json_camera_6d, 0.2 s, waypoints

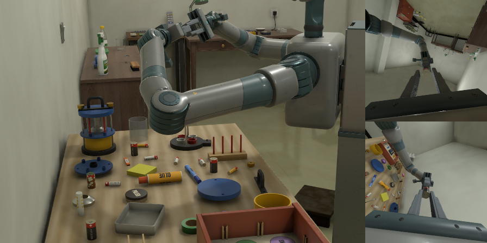R 19 -343 1947, -38 29 -88, -45 -89 -10, 24. L -2 -326 1899, 38 -28 88, -81 36 46, 42. Base. Camera 688, -3 -96 -30
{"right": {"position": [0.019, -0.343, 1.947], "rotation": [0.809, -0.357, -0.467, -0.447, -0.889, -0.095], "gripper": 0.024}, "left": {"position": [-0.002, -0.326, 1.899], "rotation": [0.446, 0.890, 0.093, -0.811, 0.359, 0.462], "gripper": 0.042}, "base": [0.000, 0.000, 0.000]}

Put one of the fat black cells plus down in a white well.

{"right": {"position": [0.019, -0.343, 1.947], "rotation": [0.809, -0.356, -0.467, -0.446, -0.890, -0.095], "gripper": 0.000}, "left": {"position": [-0.011, -0.319, 1.876], "rotation": [0.446, 0.890, 0.093, -0.811, 0.358, 0.462], "gripper": 0.042}, "base": [0.000, 0.000, 0.000]}
